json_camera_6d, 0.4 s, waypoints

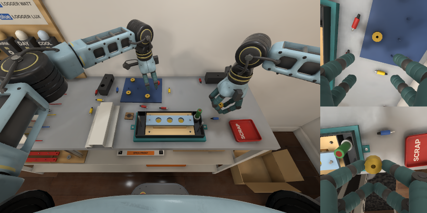R 231 4 497, -1 65 76, 100 7 -5, 20, tips 19 -18 130, 19 18 131, -19 6 127, -19 -7 127. L -45 -116 610, 9 55 83, -25 -79 56, 54, tips 18 35 131, 19 -35 131, -19 -35 131, -19 35 131. Base. Head 0 55. Camera 1363, 0 -57 -82
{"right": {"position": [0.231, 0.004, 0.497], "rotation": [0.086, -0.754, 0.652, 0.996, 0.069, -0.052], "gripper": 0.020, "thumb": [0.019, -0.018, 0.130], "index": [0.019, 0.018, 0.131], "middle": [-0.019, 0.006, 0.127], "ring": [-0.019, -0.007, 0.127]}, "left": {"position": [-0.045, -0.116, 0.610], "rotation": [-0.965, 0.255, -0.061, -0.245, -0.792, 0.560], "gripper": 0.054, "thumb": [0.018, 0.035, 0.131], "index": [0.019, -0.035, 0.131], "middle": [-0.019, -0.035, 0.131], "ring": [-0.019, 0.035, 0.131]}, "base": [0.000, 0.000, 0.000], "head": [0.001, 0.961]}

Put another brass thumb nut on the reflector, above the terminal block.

{"right": {"position": [0.231, 0.005, 0.497], "rotation": [0.086, -0.753, 0.652, 0.996, 0.069, -0.052], "gripper": 0.005, "thumb": [0.019, -0.008, 0.127], "index": [0.019, 0.002, 0.124], "middle": [-0.019, 0.003, 0.126], "ring": [-0.019, -0.004, 0.125]}, "left": {"position": [-0.049, -0.089, 0.664], "rotation": [-0.962, 0.264, -0.063, -0.255, -0.798, 0.547], "gripper": 0.055, "thumb": [0.018, 0.035, 0.131], "index": [0.019, -0.035, 0.131], "middle": [-0.019, -0.035, 0.131], "ring": [-0.019, 0.035, 0.131]}, "base": [0.000, 0.000, 0.000], "head": [0.001, 0.961]}
